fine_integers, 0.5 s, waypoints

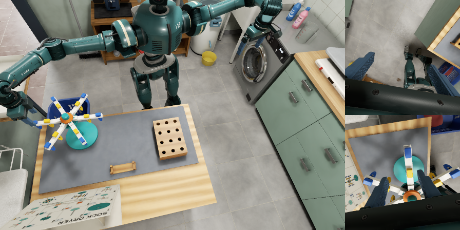R 229 -736 304, 3 1 -100, -98 20 -3, 59. L 414 301 463, 0 0 -100, 0 -100 0, 110. Base. Camera 847 -429 1070, -39 29 -87, 49 87 7
22901,-73613,30382,-19656,24127,-167,5882,41447,30131,46258,-31405,8,6,11000,0,0,0

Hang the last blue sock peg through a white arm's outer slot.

31429,-64718,31605,-22757,20195,-917,7032,41444,30151,46259,-31413,11,11,11000,7,35,3
